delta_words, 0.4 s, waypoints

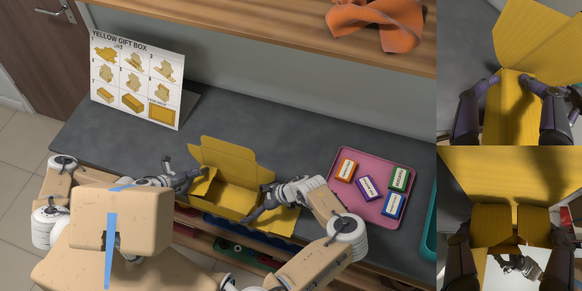R -52 1365 684, -71 68 21, -30 -3 -95, 121, tips 0 -66 148, 0 72 145. L -211 1317 788, 67 48 57, 72 -62 -32, 35, tips 0 26 146, 0 -25 147. Base. Camera 1397, -9 83 56, 99 11 0

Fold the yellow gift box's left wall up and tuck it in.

R left 1 away 1 tipaway 0 close 14t500520504i500468506 L right 4 down 8 near 2 tipaway 4 cw 1 tipleft 10 close 4t500497499i500500500 B500501500
